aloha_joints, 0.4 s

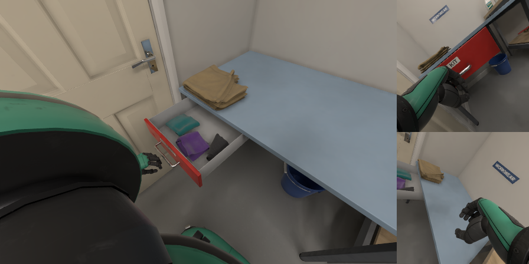R joints 67 96 -40 137 98 -51 12, 411 -213 1112, 21 15 -97, 79 55 26, 30, tips 15 24 124, 21 69 125, 4 69 125, -13 70 122, -28 72 109. L joints -37 14 40 88 117 -61 -107, 229 437 679, 47 -21 -86, -79 33 -51, 13, tips 15 -33 125, 21 -61 125, 4 -61 125, -12 -61 122, -28 -64 109. Torso joints 253. Base. Head 38 44. Camera 113 50 1302, 48 44 -76, 61 -79 -7
[-0.639, 0.248, 0.702, 1.544, 2.045, -1.070, -1.868, 0.14, 0.015, -0.033, 0.125, 0.021, -0.061, 0.125, 0.004, -0.061, 0.125, -0.012, -0.061, 0.122, -0.028, -0.064, 0.109, 1.176, 1.669, -0.701, 2.384, 1.708, -0.884, 0.203, 0.31, 0.015, 0.024, 0.124, 0.021, 0.069, 0.125, 0.004, 0.069, 0.125, -0.013, 0.070, 0.122, -0.028, 0.072, 0.109, 0.253, 0.000, 0.000, 0.000, 0.661, 0.768]

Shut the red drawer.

[-0.618, 0.257, 0.688, 1.541, 2.031, -1.052, -1.853, 0.14, 0.015, -0.033, 0.125, 0.021, -0.061, 0.125, 0.004, -0.061, 0.125, -0.012, -0.062, 0.122, -0.027, -0.064, 0.109, 1.176, 1.670, -0.701, 2.384, 1.709, -0.883, 0.203, 0.31, 0.015, 0.024, 0.124, 0.021, 0.069, 0.125, 0.004, 0.070, 0.125, -0.013, 0.070, 0.122, -0.027, 0.073, 0.109, 0.253, 0.000, 0.000, 0.000, 0.659, 0.767]
